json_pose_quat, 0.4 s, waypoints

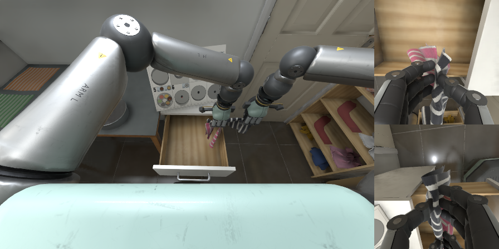R 466 -287 873, 12 0 -99, -99 2 -12, 0, tips 0 -9 144, 23 12 147, 0 9 146, -23 12 147. L 472 -148 841, 10 1 -99, 99 -3 10, 1, tips 0 9 144, 23 -11 147, 0 -9 146, -23 -11 146. Base. Head 0 58. Camera 124 -3 1373, 53 0 -85, 0 -100 0
{"right": {"position": [0.466, -0.287, 0.873], "rotation": [0.042, -0.697, 0.714, -0.040], "gripper": 0.000, "thumb": [0.000, -0.009, 0.144], "index": [0.023, 0.012, 0.147], "middle": [0.000, 0.009, 0.146], "ring": [-0.023, 0.012, 0.147]}, "left": {"position": [0.472, -0.148, 0.841], "rotation": [0.032, 0.715, 0.697, 0.038], "gripper": 0.001, "thumb": [0.000, 0.009, 0.144], "index": [0.023, -0.011, 0.147], "middle": [0.000, -0.009, 0.146], "ring": [-0.023, -0.011, 0.146]}, "base": [0.000, 0.000, 0.000], "head": [0.000, 1.012]}

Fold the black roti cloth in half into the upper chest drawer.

{"right": {"position": [0.464, -0.283, 0.864], "thumb": [0.000, -0.006, 0.143], "index": [0.023, 0.011, 0.147], "middle": [0.000, 0.002, 0.144], "ring": [-0.023, 0.011, 0.147]}, "left": {"position": [0.469, -0.144, 0.833], "gripper": 0.000, "thumb": [0.000, 0.007, 0.143], "index": [0.023, -0.012, 0.147], "middle": [0.000, -0.002, 0.143]}, "head": [0.002, 1.012]}
